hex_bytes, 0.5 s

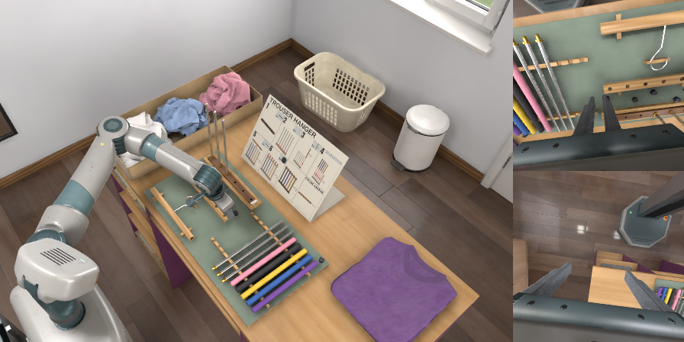R 119 1129 154, 0 100 0, -62 0 79, 128. L -101 1347 894, 19 97 16, -62 0 78, 17. Base. Camera 1442, 0 78 63, 100 0 0

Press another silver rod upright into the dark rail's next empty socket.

8017FB8028008008000009914948277ECC84804DCF800800800
